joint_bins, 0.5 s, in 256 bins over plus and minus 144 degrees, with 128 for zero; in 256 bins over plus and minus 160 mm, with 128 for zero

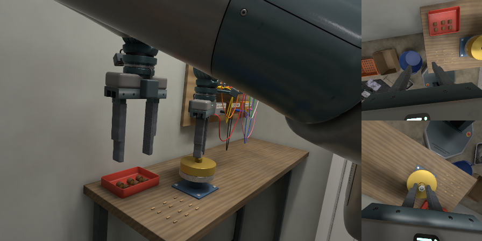R joints 118 24 -117 114 -71 67 61, 523 -84 121, 0 0 -100, -33 95 0, 31. L joints 117 43 -107 119 108 -82 71, 511 198 178, 0 0 -100, -2 -100 0, 69. Torso joints 573. Base. Camera 125 545 349, 60 -78 -18, -78 -62 9

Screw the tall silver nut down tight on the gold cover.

124 129 133 128 125 133 74 62 128 128 128 128 128 128 128 138 128 128 128 128
